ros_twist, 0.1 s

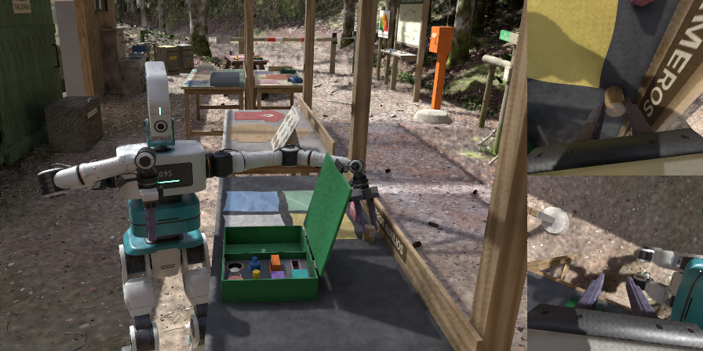R 397 -90 197, 0 -1 -100, -100 0 0, 51. L 328 783 51, 42 3 -91, -7 100 0, 46. Base. Camera 1885 -218 903, -89 31 -33, 33 94 1

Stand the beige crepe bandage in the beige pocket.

right_twist: {linear: {x: 0.000, y: 0.000, z: 0.000}, angular: {x: 0.00, y: 0.00, z: 0.00}}
right_gripper: {position: 0.051}
left_twist: {linear: {x: -0.022, y: -0.017, z: 0.088}, angular: {x: 0.00, y: 0.00, z: 0.00}}
left_gripper: {position: 0.044}
cmd_vel: {linear: {x: 0.000, y: 0.000}, angular: {z: 0.00}}
